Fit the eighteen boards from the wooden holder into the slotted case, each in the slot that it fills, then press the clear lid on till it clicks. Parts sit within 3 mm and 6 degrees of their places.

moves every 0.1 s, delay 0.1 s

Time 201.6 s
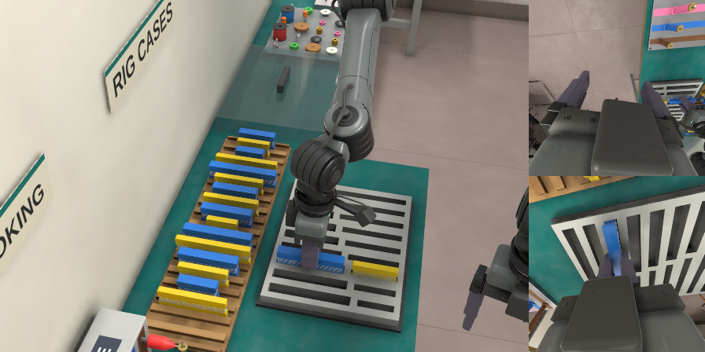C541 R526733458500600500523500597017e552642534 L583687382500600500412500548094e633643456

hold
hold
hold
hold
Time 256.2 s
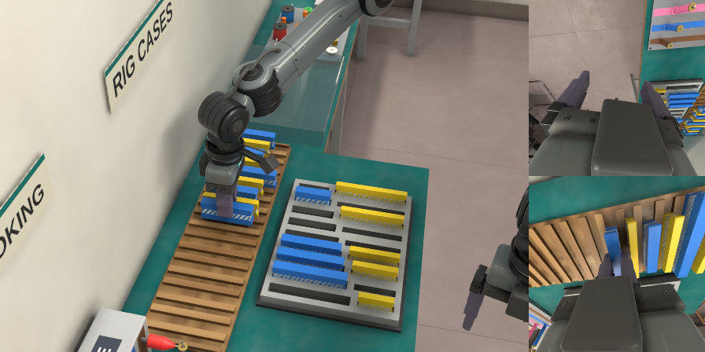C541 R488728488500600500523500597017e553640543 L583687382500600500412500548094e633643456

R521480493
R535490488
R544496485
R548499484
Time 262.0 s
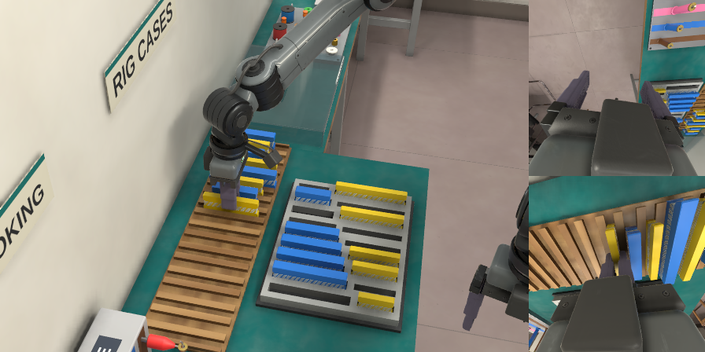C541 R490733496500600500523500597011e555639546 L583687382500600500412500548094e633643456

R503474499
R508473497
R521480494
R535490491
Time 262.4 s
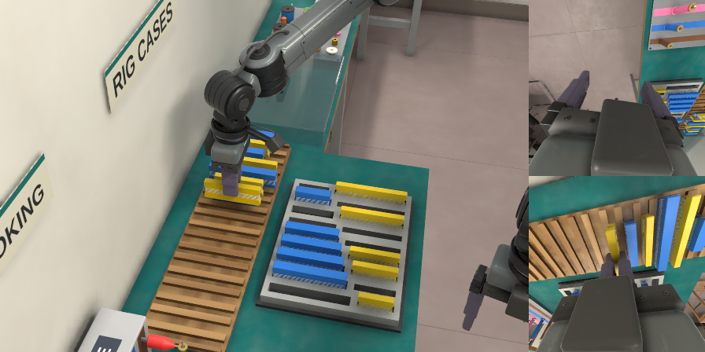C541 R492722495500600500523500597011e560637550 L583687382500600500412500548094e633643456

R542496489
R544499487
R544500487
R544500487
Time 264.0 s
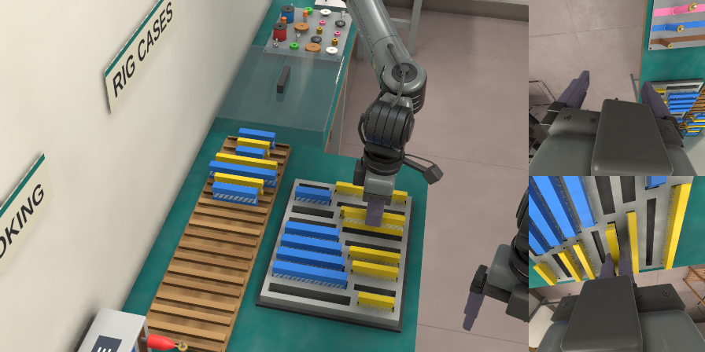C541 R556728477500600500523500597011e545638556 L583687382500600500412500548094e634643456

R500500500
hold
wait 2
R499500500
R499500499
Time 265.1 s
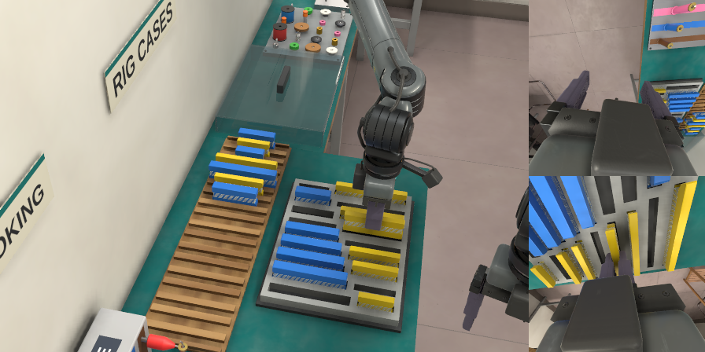C541 R556728477500600500523500597011e546638556 L583687382500600500412500548094e633643456

R500507500
R501510500
R500510500
R500509500500500500510
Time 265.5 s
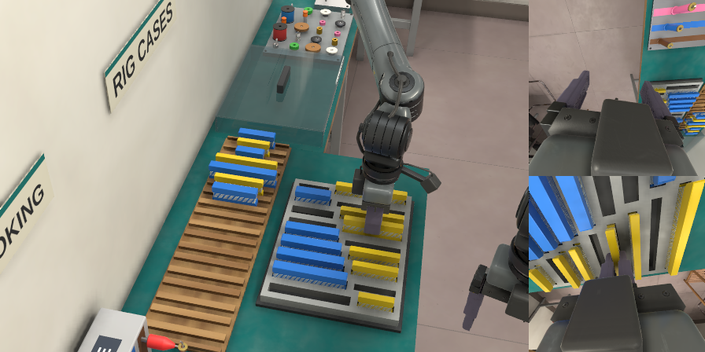C541 R556732477500600500523500597011e548638555 L583687382500600500412500548094e633643456

R500505500500500500507
hold
hold
hold
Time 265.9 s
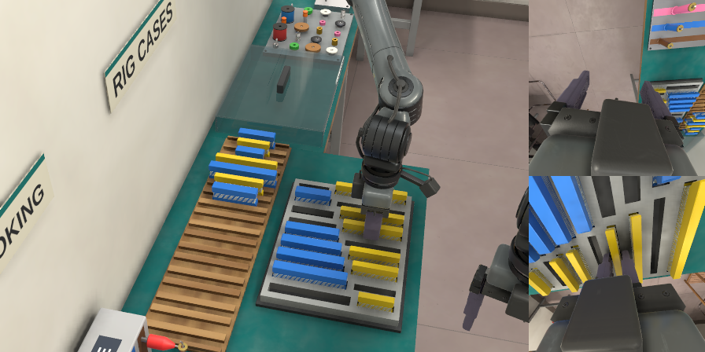C541 R556734477500600500523500597018e548638554 L583687382500600500412500548094e633643456

hold
R500498500
R500490500
R498480501500500500506
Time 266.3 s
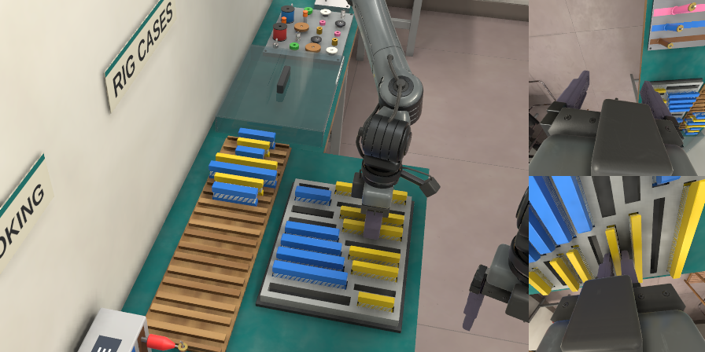C541 R556732477500600500523500597018e548638555 L583687382500600500412500548094e633643456

R491475504
R481475509
R467485514
R455495518
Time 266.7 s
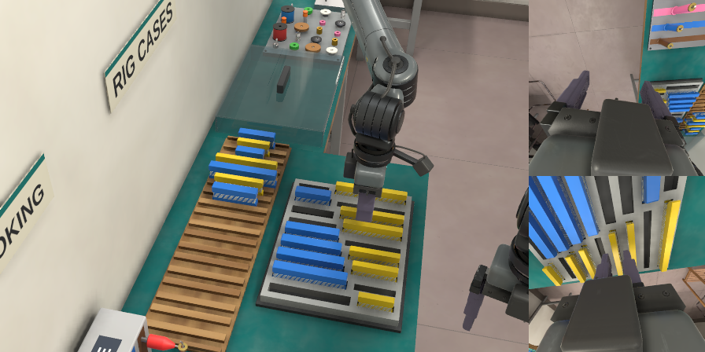C541 R548722480500600500523500597024e543636562 L583687382500600500412500548094e633643456

R450500520
R450500520
R449500520e526492504
R449500520e526495495
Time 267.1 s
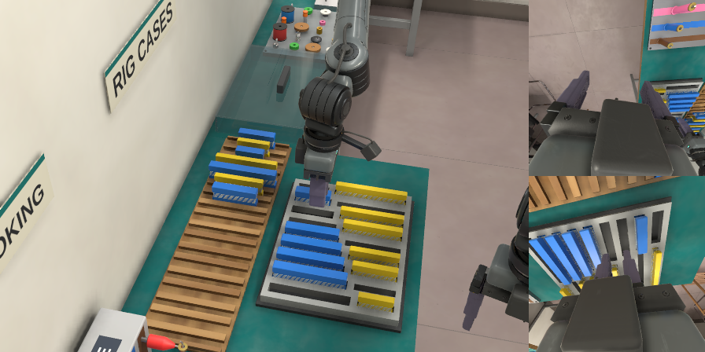C541 R526722489500600500523500597024e553631567 L583687382500600500412500548094e633643456

R449500520e525499487
R449500521e521504479
R449500521e514508473
R451501520e505510471
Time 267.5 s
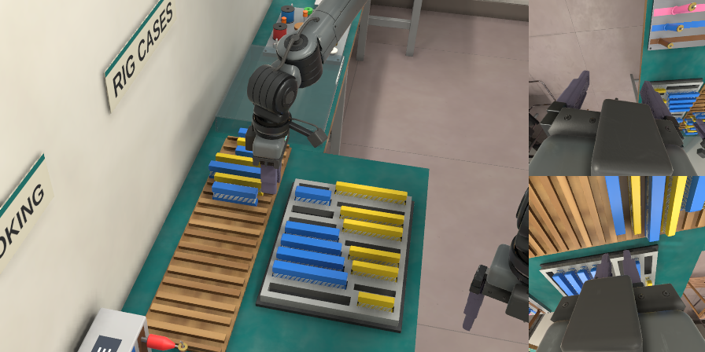C541 R504722498500600500523500597024e563633557 L583687382500600500412500548094e634643456

R462510516e495510477
R474517511e489509486
R487513505e491506494
Re496502499
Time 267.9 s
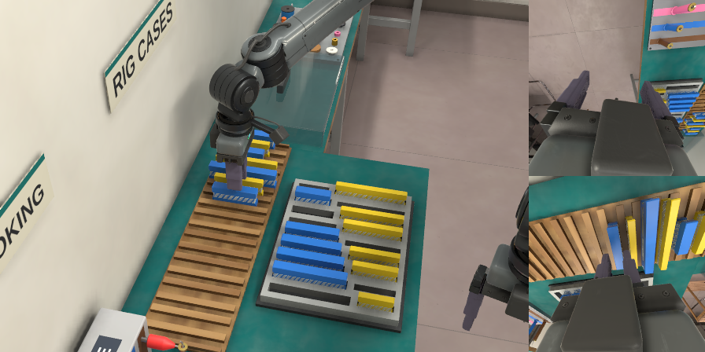C541 R492727503500600500523500597024e560636550 L583687382500600500412500548094e634643456

hold
hold
hold
hold
R500509501
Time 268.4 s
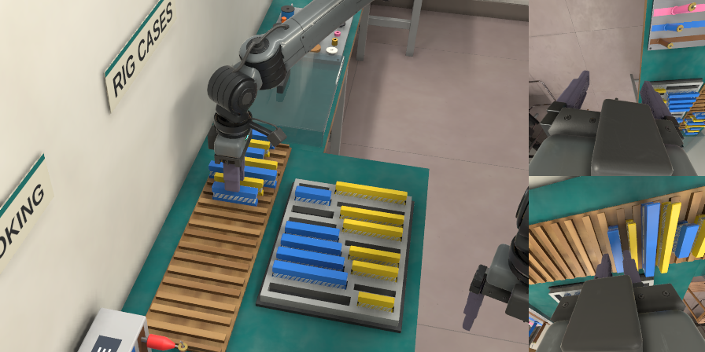C541 R492727503500600500523500597024e560636550 L583687382500600500412500548094e633643456

R500517501
R499516500
R499511500
hold
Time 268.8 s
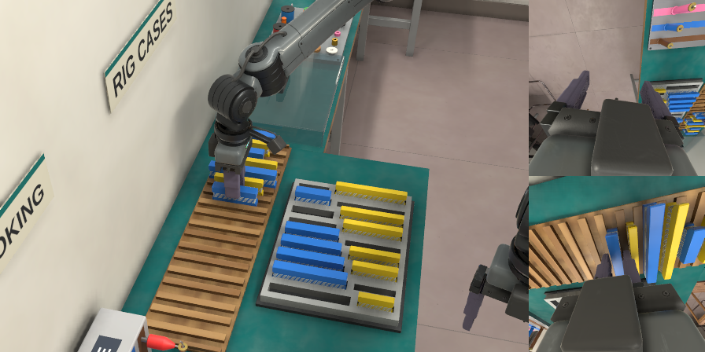C541 R491733504500600500523500597024e558637549 L583687382500600500412500548094e633643456

R501502500
R500500500500500500476
R500500500
hold
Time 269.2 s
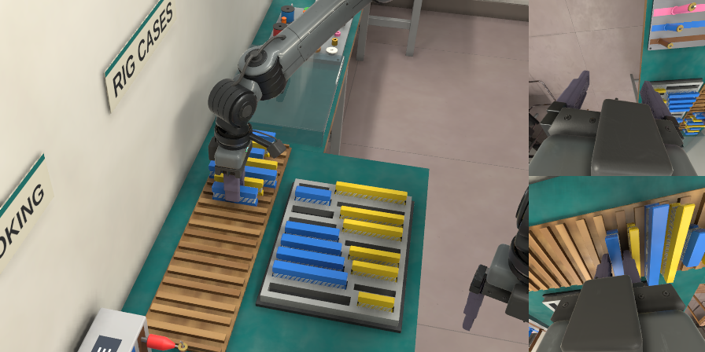C541 R491734504500600500523500597024e557637549 L583687382500600500412500548094e633643456

hold
hold
hold
hold
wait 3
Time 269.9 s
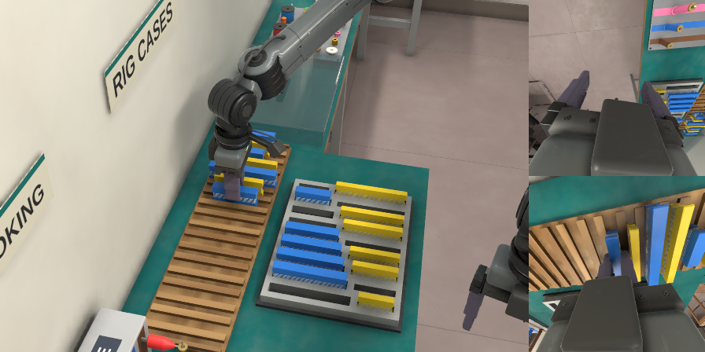C541 R491734504500600500523500597017e557637549 L583687382500600500412500548094e633643456

R500498500
R500490500
R501481500
R503475498
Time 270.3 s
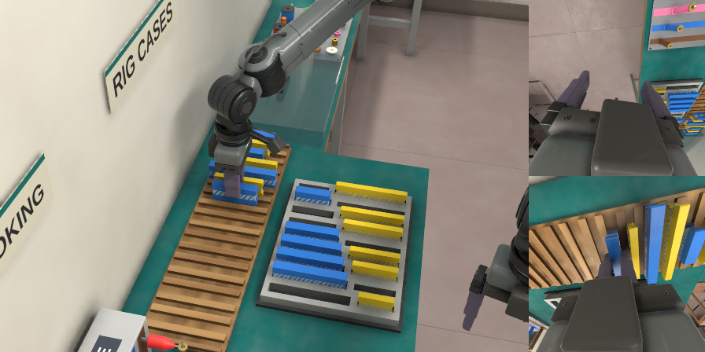C541 R492729504500600500523500597017e559637550 L583687382500600500412500548094e633643456

R507473496e508494508
R519480490e503493518
R531489483e498492524
R541496477e491492526
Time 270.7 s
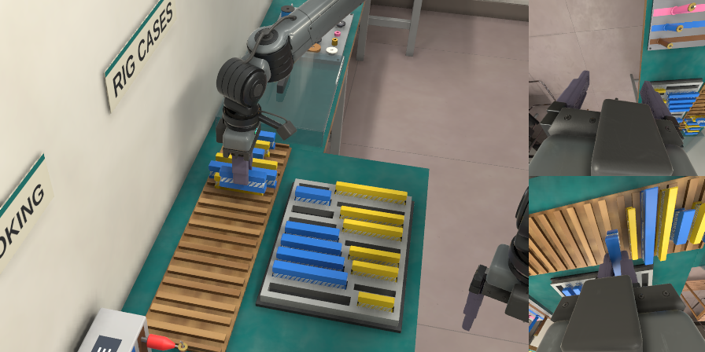C541 R500721499500600501523499597017e561634557 L583687382500600500412500548094e633643456

R545499475e483494525
R546500475e477498520
R546501476e475501512
R540505479e477504503
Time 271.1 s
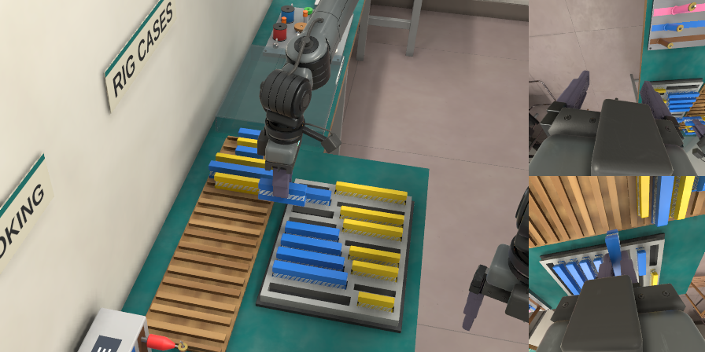C541 R519721488499600500523500597017e551632566 L583687382500600500412500548094e633643456

R531511484e484505496
R519516490e495505492
R508518495e502504491
R502512499e504502495
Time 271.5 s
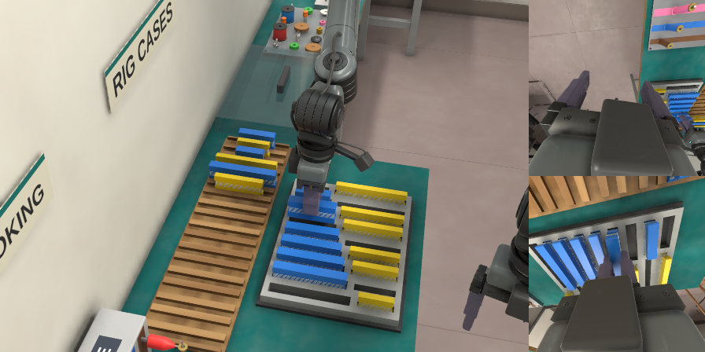C541 R528727483500600500523500597017e547635563 L583687382500600500412500548094e634643456

R500504500e502500499
Re501500501
hold
hold
R500502500
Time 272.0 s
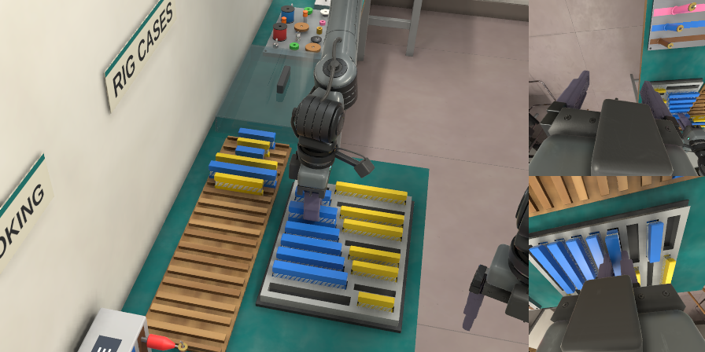C541 R528728483500600500523500597017e547635563 L583687382500600500412500548094e633643456

R499504500
R499507500
R500510500
R500510500
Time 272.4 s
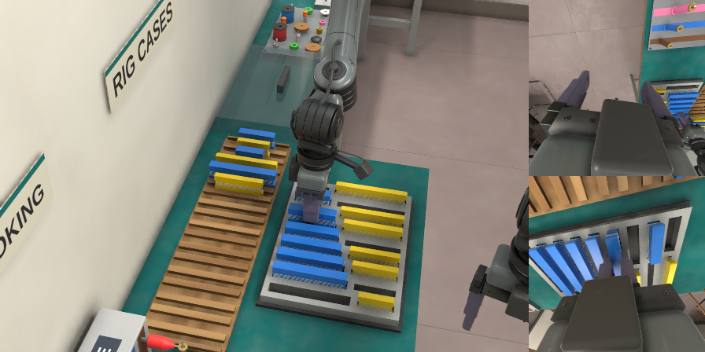C541 R528731483500600500523500597017e548635561 L583687382500600500412500548094e633643456

R500509500500500500510
R499505500500500500507
hold
hold
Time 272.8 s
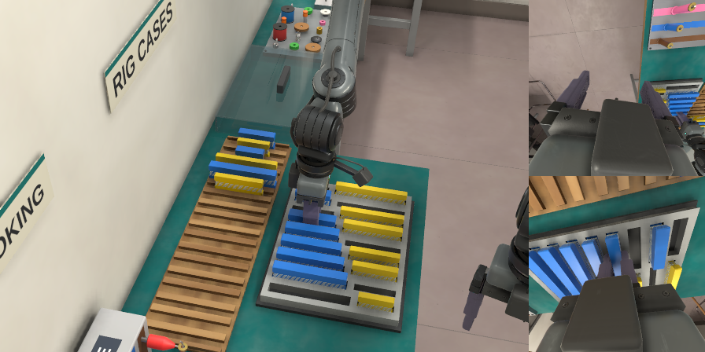C541 R528733484500600500523500597017e548636560 L583687382500600500412500548094e633643456

hold
hold
R501498499
R501489500
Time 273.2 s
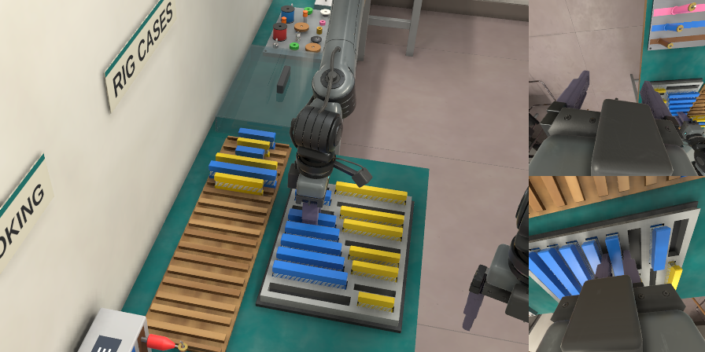C541 R528734483500600500523500597024e548636560 L583687382500600500412500548094e633643456

R499479501500500500494
R492475507
R483476513
R472485521
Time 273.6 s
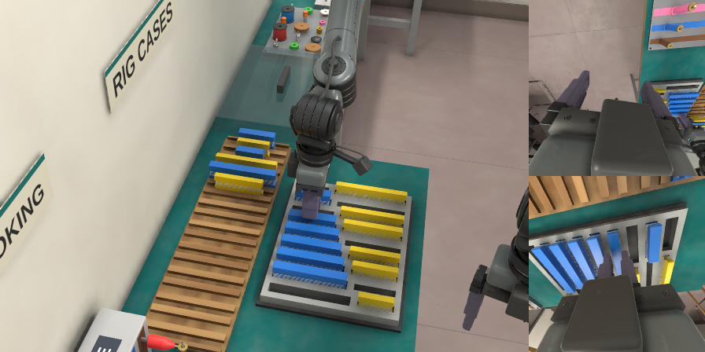C541 R526725485500600500523500597018e549633566 L583687382500600500412500548094e633643456

R463494528e526491503
R459499531e529494494
R458500532e527498486
R459500532e521503480
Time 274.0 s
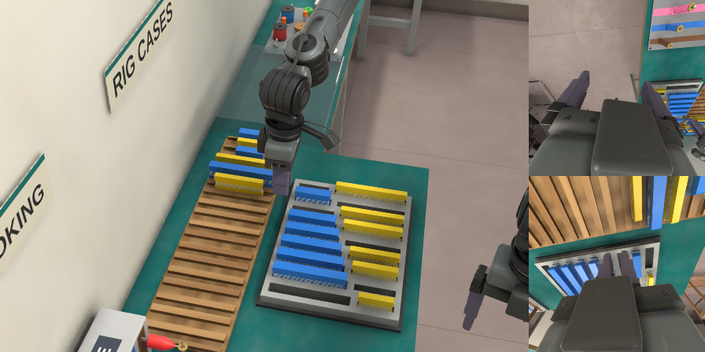C541 R510722498500600500523500597018e561631563 L583687382500600500412500548094e633643456

R461502531e512506477
R469510525e500508482
R478517517e491507491
R489513509e492504498
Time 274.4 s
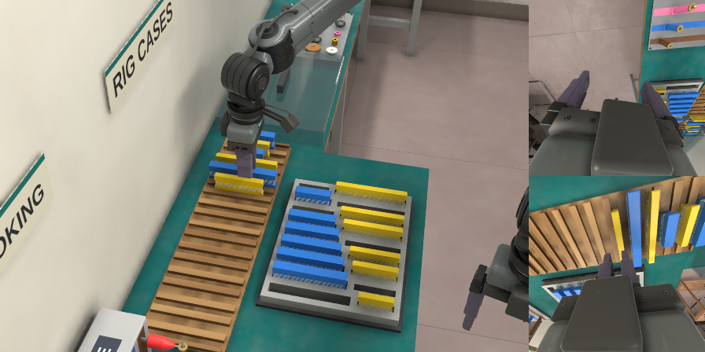C541 R495725510500600500523500597018e563634555 L583687382500600500412500548094e633643456

R496504503e497501500
Re499500501
hold
R499501500
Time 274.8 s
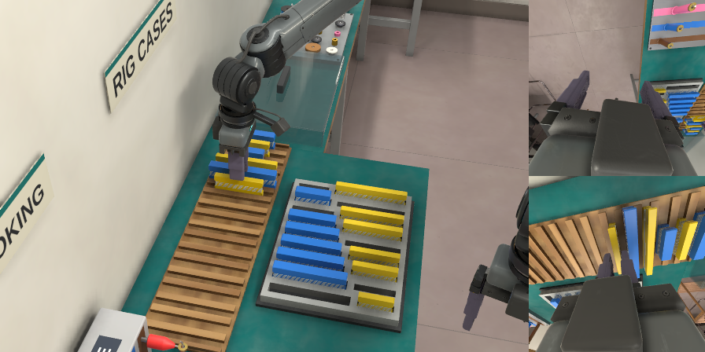C541 R493727511500600500523500597018e562634555 L583687382500600500412500548094e633643456

R500509500
R500516500
R500516500
R500511500
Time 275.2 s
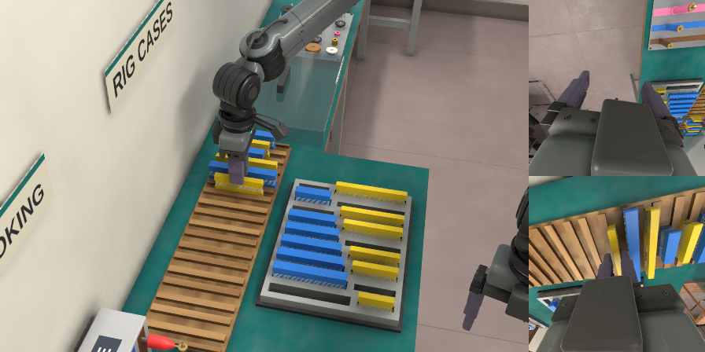C541 R493732511500600501523499597018e559635555 L583687382500600500412500548094e633643456

R500505500
hold
hold
R500500500500500500482
hold
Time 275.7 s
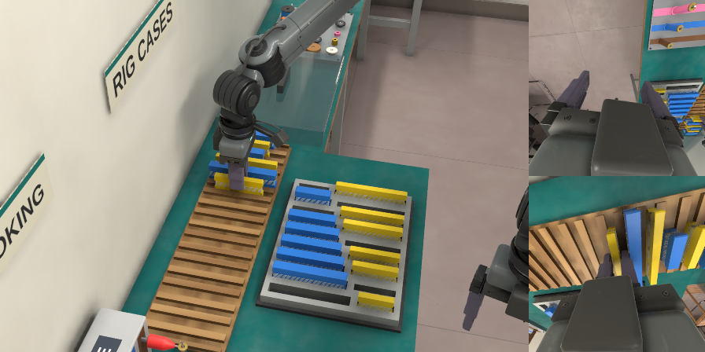C541 R493734511500600500523500597018e558635555 L583687382500600500412500548094e633643456

hold
hold
hold
hold
R499495500
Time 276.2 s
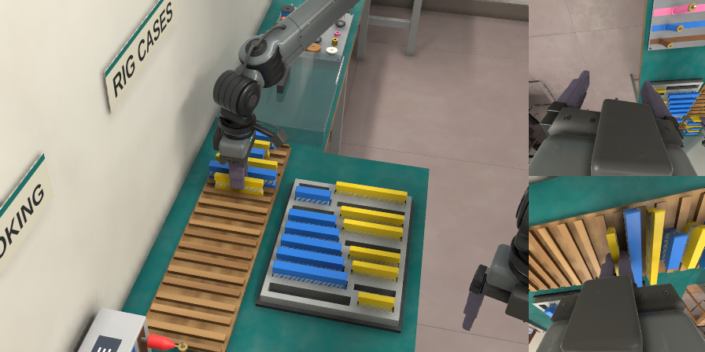C541 R493734511500600501523499597011e558635555 L583687382500600500412500548094e633643456

R499486500
R502477499
R504472497e513495501
R512476492e507493510
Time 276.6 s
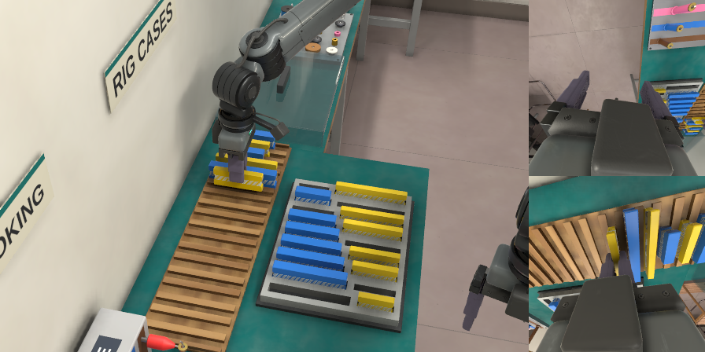C541 R494726511500600500523500597011e563634555 L583687382500600500412500548094e633643456

R524485484e501491520
R535493476e494491525
R541498472499500500500e486493526
R542500471e478496522
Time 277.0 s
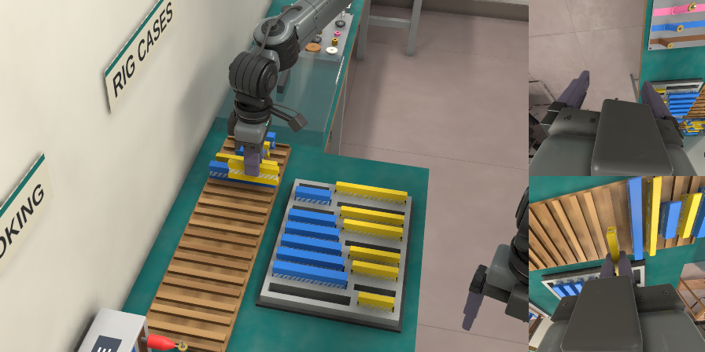C541 R505721502500600501523499597011e560630566 L583687382500600500412500548094e633643456

R542500471e472500515
R544500471e469504507
R544500471e468508498
R543500471e469511490
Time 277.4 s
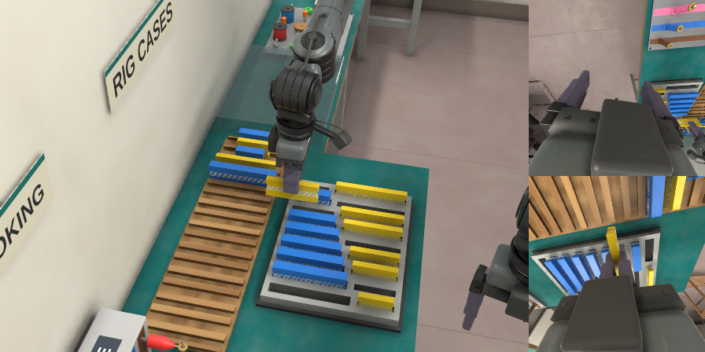C541 R524721490499600500523500597011e546631570 L583687382500600500412500548094e634643456

R543500470e472513482
R543500471e477514475
R543500471e483515470
R540503474e492513469
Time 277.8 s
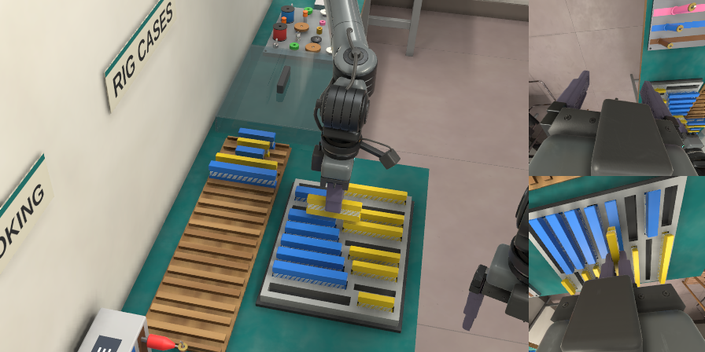C541 R542721477499600500523500597011e534638559 L583687382500600500412500548094e634643456

R533507478e502510472
R523512485e509507480
R513518492e512504488
R505516498
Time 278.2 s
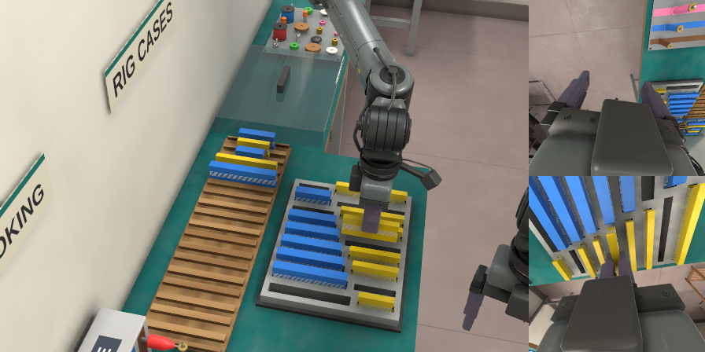C541 R555725468499600500523500597011e536641550 L583687382500600500412500548094e634643456

hold
R500501500
hold
hold
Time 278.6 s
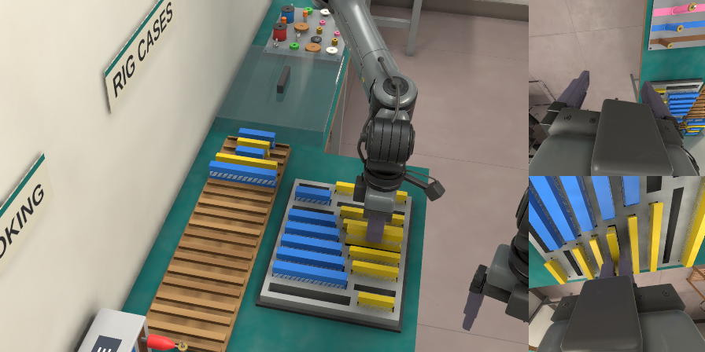C541 R556728468500600500523500597011e538641549 L583687382500600500412500548094e633643456

R499502500
R499505500
R500508500
R501510500
R500510500
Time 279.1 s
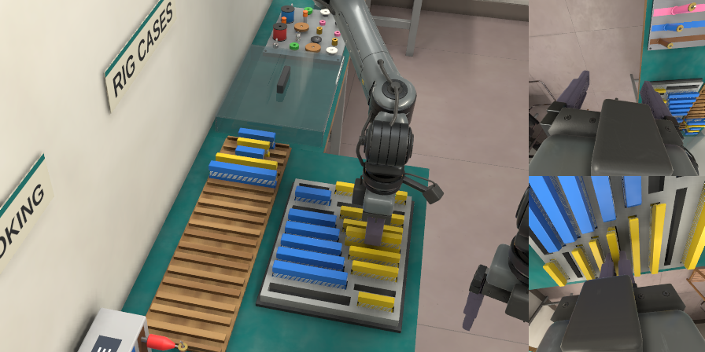C541 R555731468500600500523500597011e539641549 L583687382500600500412500548094e633643456

R500508500500500500510
R499505500500500500507
hold
hold
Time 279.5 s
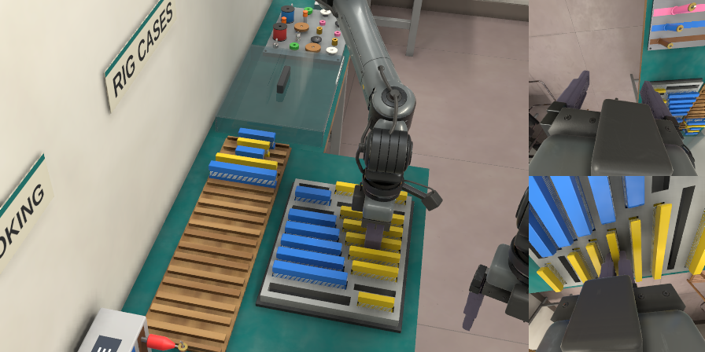C541 R555734468500600500523500597019e540641548 L583687382500600500412500548094e633643456

R501498500
R501489500
R499480502500500500506
R492475507
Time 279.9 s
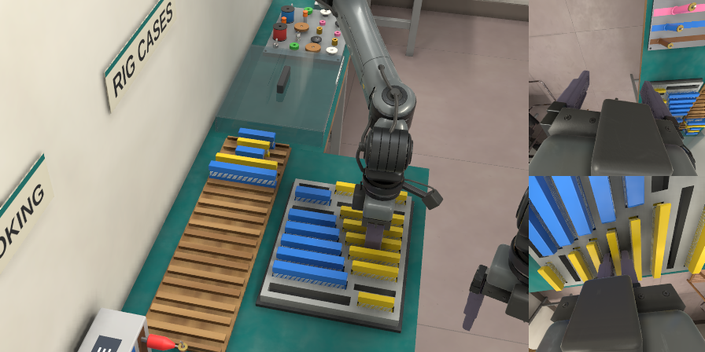C541 R555730468500600500523500597018e538641549 L583687382500600500412500548094e633643456

R484475513
R473484522
R464495529
R460500533
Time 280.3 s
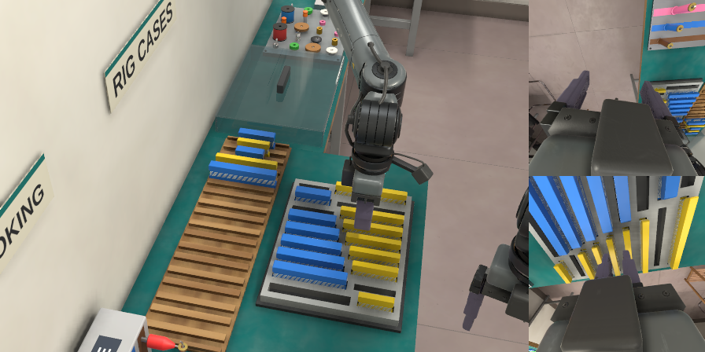C541 R546722475500600500523500597024e536637561 L583687382500600500412500548094e633643456

R460500533e519483530
R460500532e523484524
R460501532500500500500e528485517
R460500533
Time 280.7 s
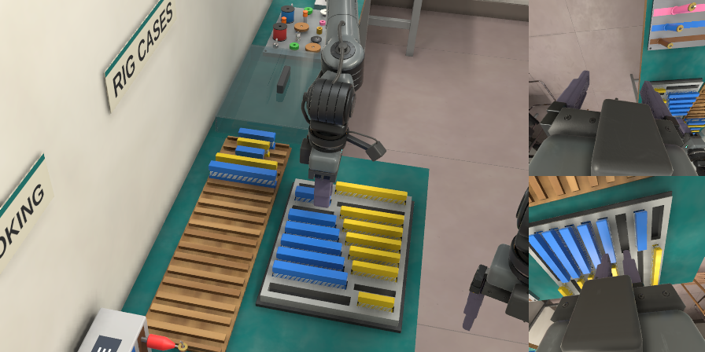C541 R529722490500600500523500597024e547630572 L583687382500600500412500548094e633643456

R460500533
R459500533
R459500533
R459500533
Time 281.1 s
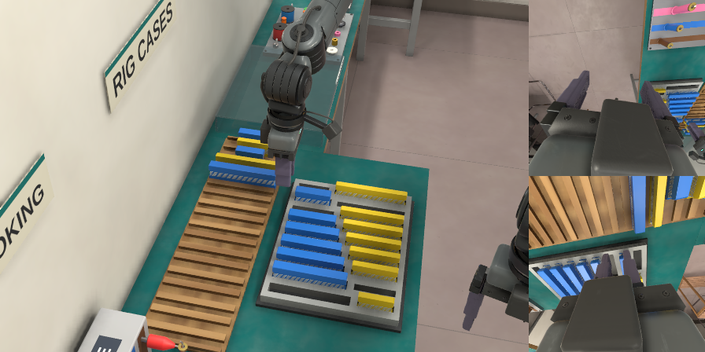C541 R511722505500600500523500597024e562627568 L583687382500600500412500548094e633643456

R461502532e506508481
R469510525e493509489
R478517518
R489513509
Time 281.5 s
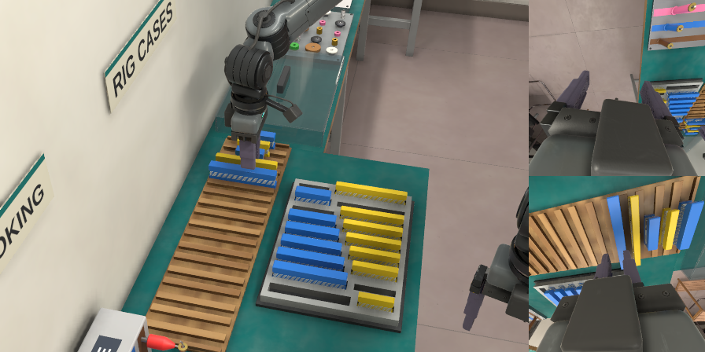C541 R497725517500600500523500597024e561631562 L583687382500600500412500548094e634643456

hold
hold
hold
R500508500
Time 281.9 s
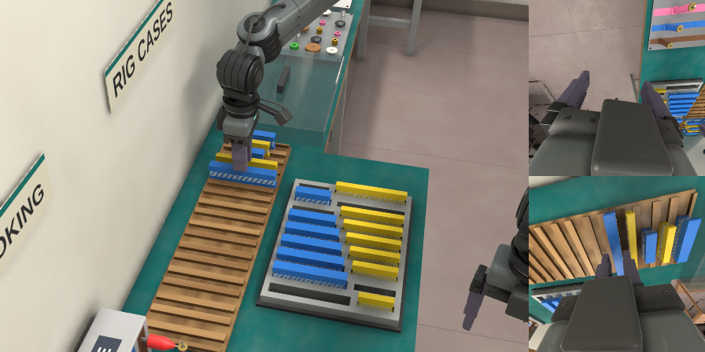C541 R495727519500600500523500597024e560631562 L583687382500600500412500548094e634643456

R500517500
R500516500
R500511500
R500506500
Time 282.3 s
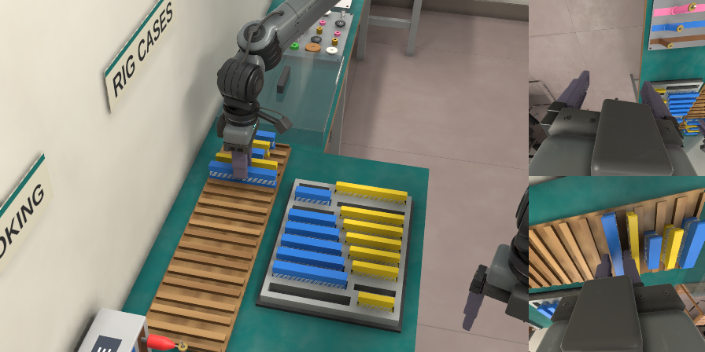C541 R495733519500600500523500597024e557632563 L583687382500600500412500548094e633643456

hold
hold
R500499500500500500476
hold
